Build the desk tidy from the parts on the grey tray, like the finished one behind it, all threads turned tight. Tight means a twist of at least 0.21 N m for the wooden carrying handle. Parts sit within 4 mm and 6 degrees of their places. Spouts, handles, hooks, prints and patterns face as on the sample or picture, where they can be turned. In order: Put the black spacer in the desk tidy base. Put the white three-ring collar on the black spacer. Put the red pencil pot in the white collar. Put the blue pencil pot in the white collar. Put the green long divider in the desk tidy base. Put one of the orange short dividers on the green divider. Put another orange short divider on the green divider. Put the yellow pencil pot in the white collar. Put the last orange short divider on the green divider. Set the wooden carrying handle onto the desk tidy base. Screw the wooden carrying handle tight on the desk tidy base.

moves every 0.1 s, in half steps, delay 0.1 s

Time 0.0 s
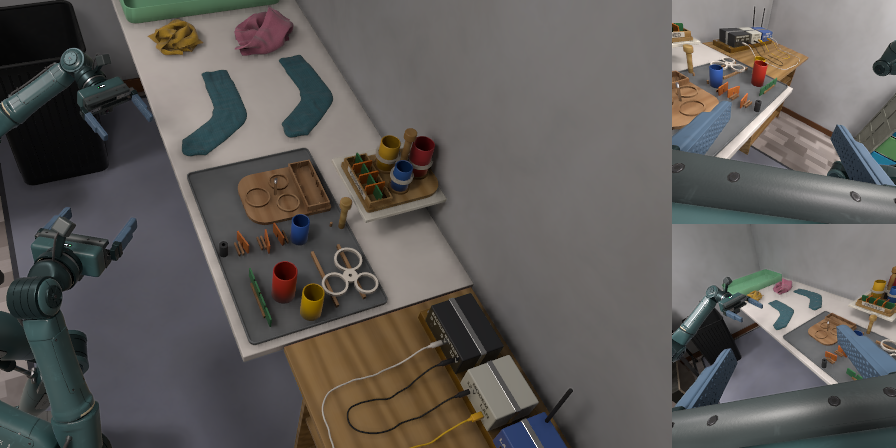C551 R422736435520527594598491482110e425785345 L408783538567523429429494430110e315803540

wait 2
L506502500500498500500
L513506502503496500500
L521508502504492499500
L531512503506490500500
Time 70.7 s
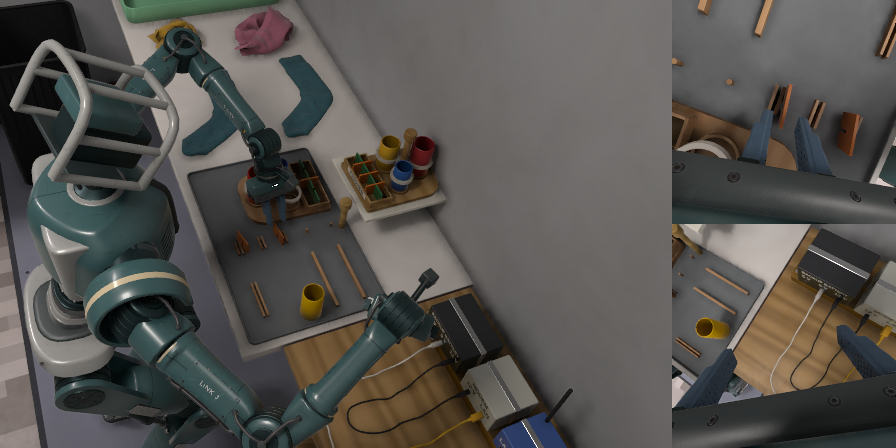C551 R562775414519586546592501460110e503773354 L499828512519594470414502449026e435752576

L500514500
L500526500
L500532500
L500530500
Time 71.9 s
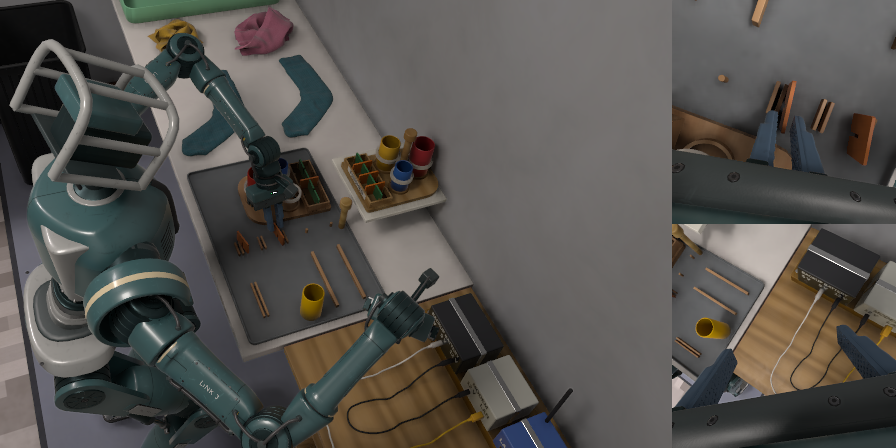C551 R562775414519586546592500460110e503773354 L499834512519594470414502449016e436755575

hold
L500500500500500500497
hold
L500500500500500500497
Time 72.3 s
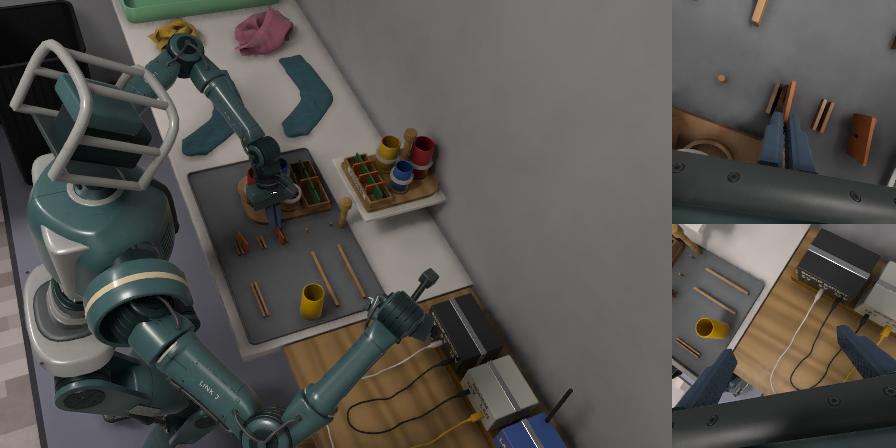C551 R562775414519586546592501460110e503773354 L499834512519594470414502449004e436755575

hold
hold
L500484500500500500504
L503464503500496500500
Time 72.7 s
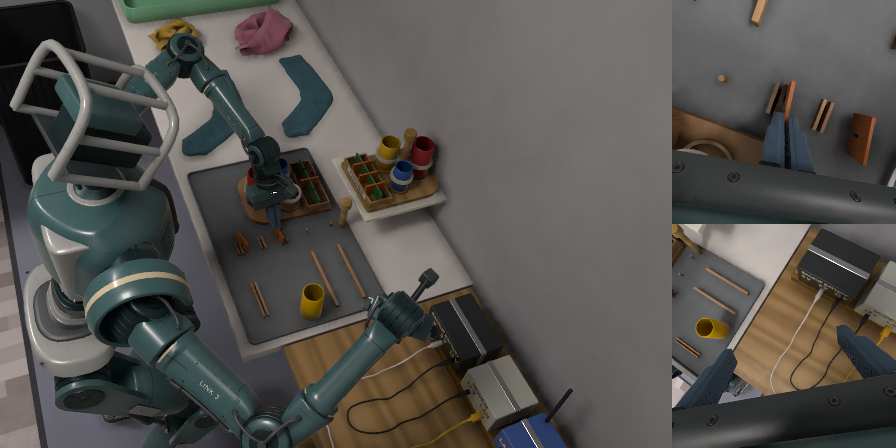C551 R562775414519586546592501460110e503773354 L499834512519594470414502449003e436755575

L510436510500484500500
L515422519500472500500e482458504
L518430524500466500500e483458503
L518452527500464500500
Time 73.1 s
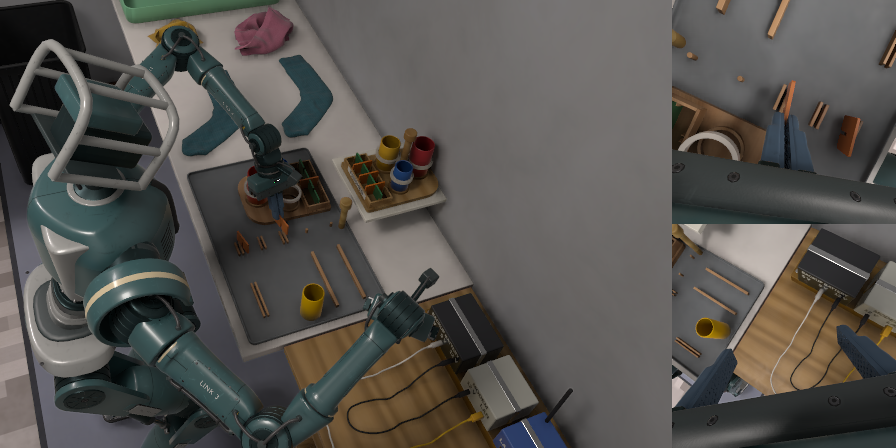C551 R562775414519586546592501460110e503773354 L501821515523593473422502438003e432747576

L519474528499462501500
L521488527500462500500
L521496527500462500500
L519498528500462500500
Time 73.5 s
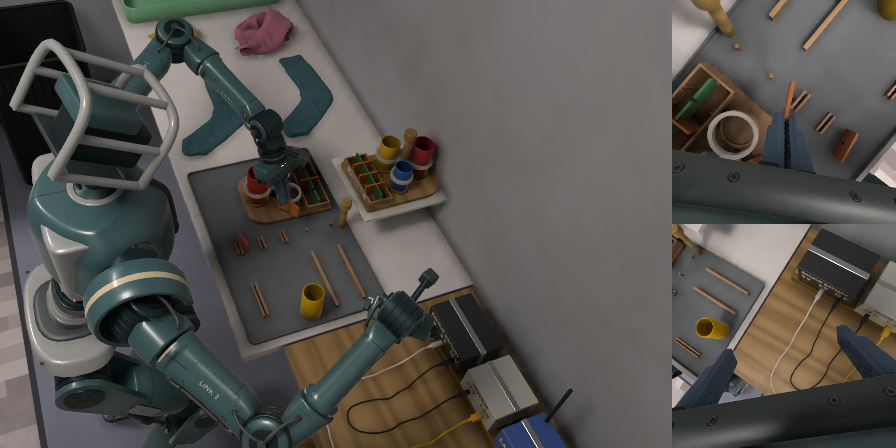C551 R562775414519586546592501460110e503773354 L505816521529593480441501419003e431745576

L519498528500462500500
L519498528501462499500
L519498528501462499500
L518498527500462500500e506488494
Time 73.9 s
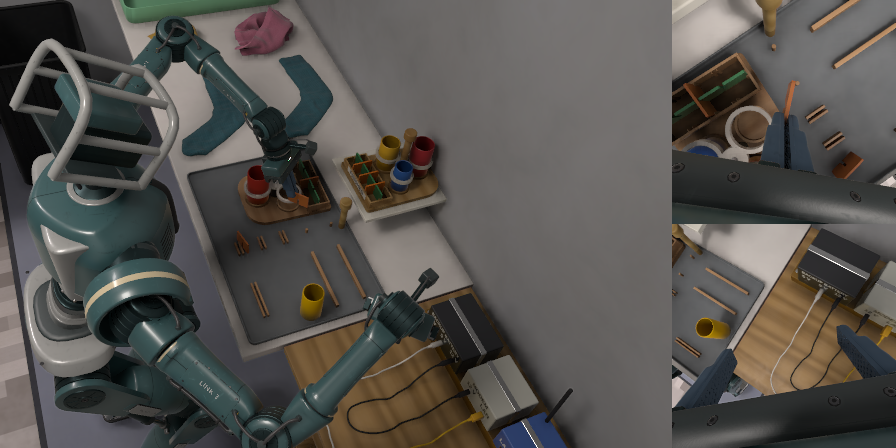C551 R562775414519586546592500460110e503773354 L509815526533593487463501407003e431744576

L518498527500462500500
L517498528500462500500
L517498528500462500500
L517498528500464500500
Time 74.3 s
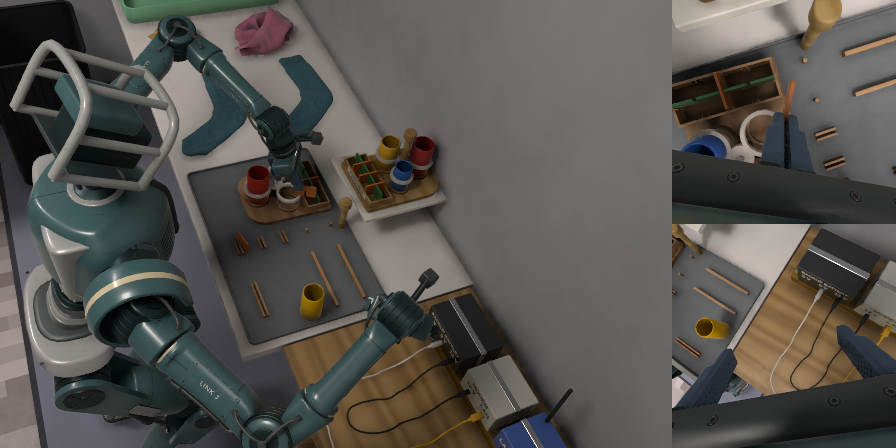C551 R562775414519586546592500460110e503773354 L513815532536593497493500400003e433743575

L519498528500464500500
L517500528500462500500
L517506528500462500500
L514514526501466501500
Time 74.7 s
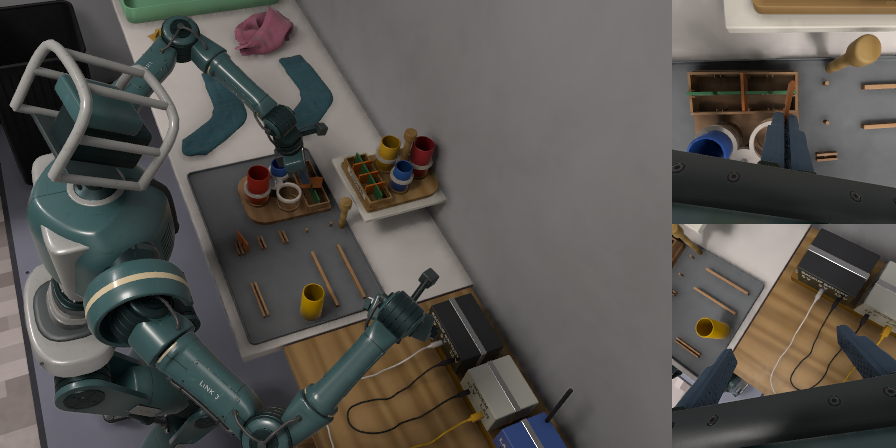C551 R562775414519586546592500460110e503773355 L517815538535593507520499402003e436742573

L511524517500476500500
L507530510500486500500
L503522506500494500500
hold
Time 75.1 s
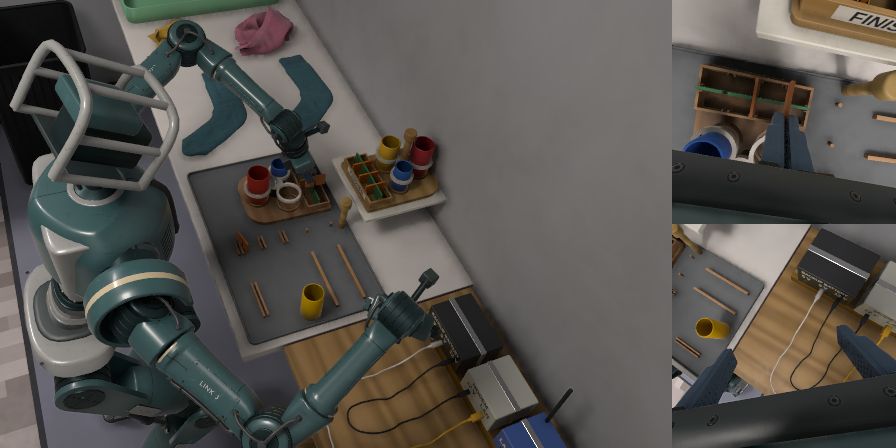C551 R562775414519586546592500460110e503773354 L519819541533594512534499406003e439744572

L500500500
hold
L500502500
L499508499e503494497
L499516499503500500500e507498496
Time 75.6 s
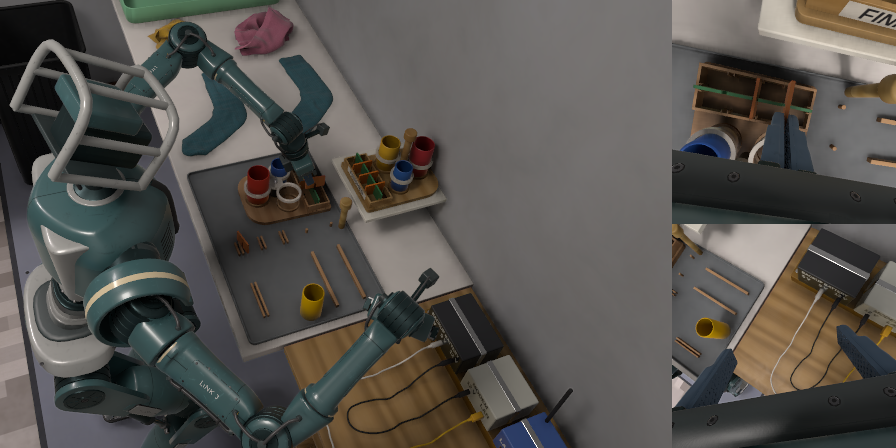C551 R562775414519586546592501460110e503773354 L519820542533593512535499406003e439745572

L499522499
L500526500
L500522503
L500516500
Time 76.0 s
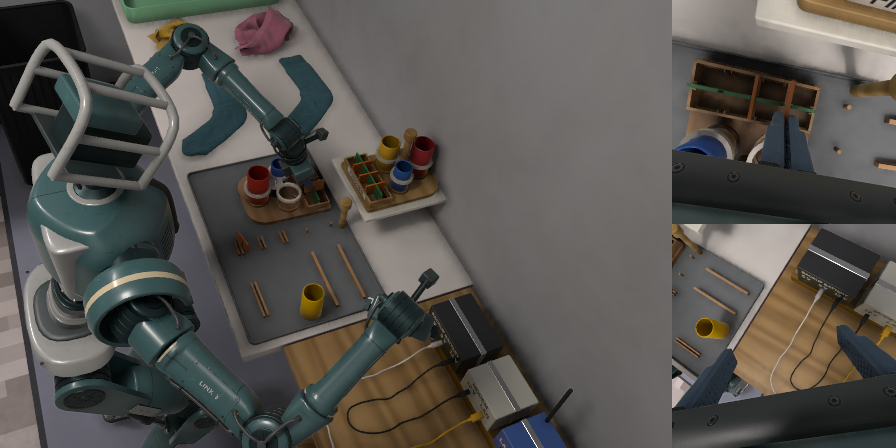C551 R562775414519586546592501460110e503773354 L518825541533593513535501406003e440746571

L500512500
L500510500
L500506500
hold
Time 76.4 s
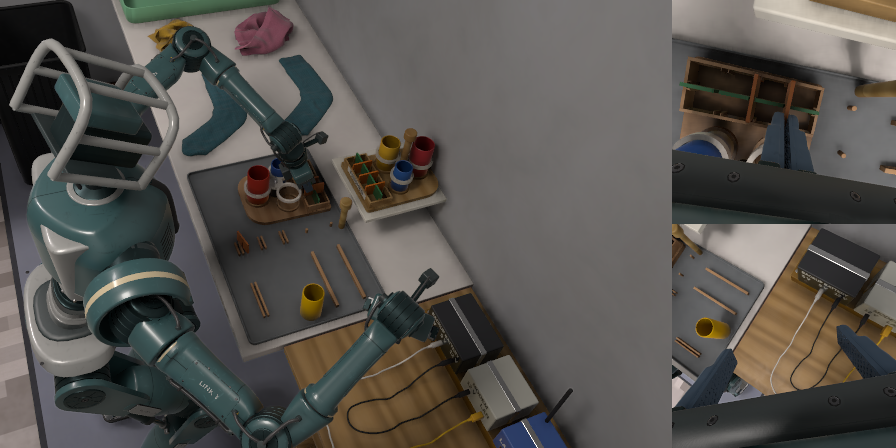C551 R562775414519586546592501460110e503773354 L519827542533593513535501406003e441747571

hold
L500510500
L500518500
L500520500
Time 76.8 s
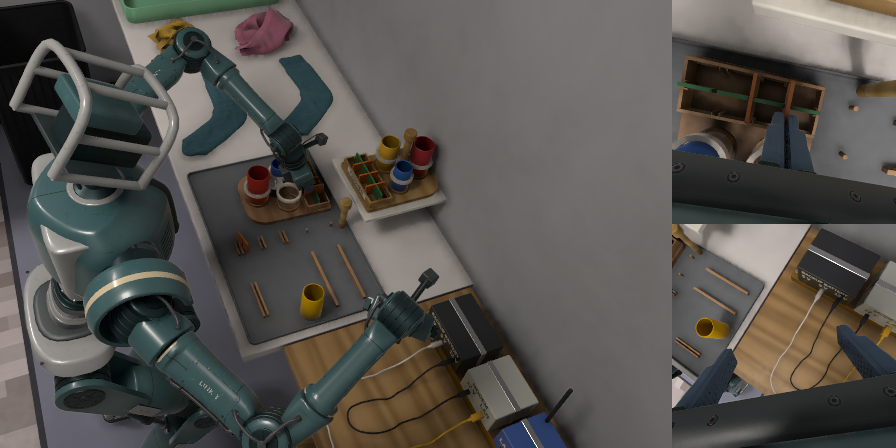C551 R562775414519586546592500460110e503773354 L518830541533593513535501406003e441748571

L500514500500500500512
L500510500
hold
hold
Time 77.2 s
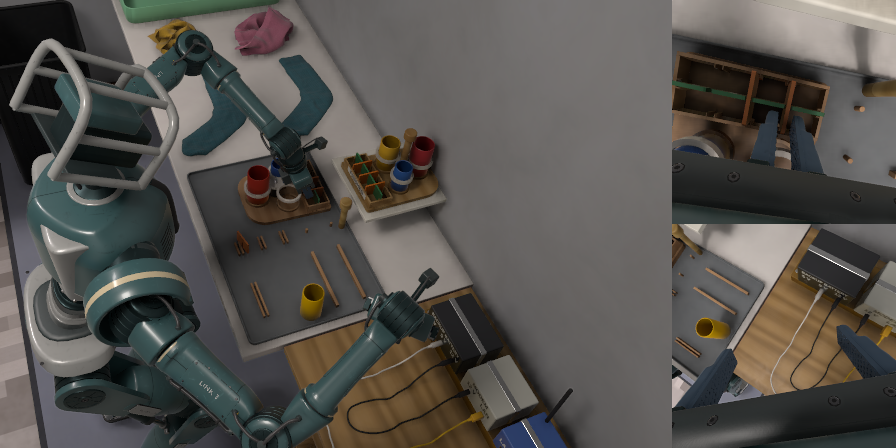C551 R562775414519586546592500460110e503773354 L519832541533593513535501406015e442749571

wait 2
L500484500
L500464497500500500540
L502440479500506497540
L502426456500514497540e496456493
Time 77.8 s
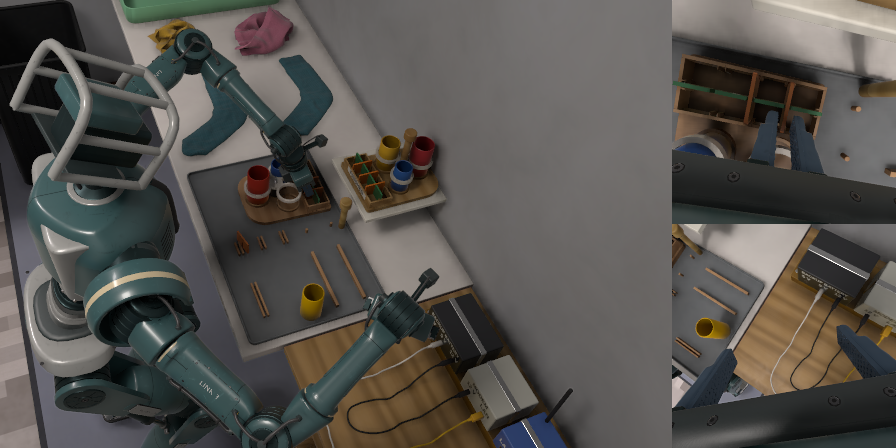C551 R562775414519586546592501460110e503773354 L519828541533593513535501406019e441748571

L505426434500520497540e507458485
L508438417501526496536e517464478
L509462404501530496500
L510482395500532494500
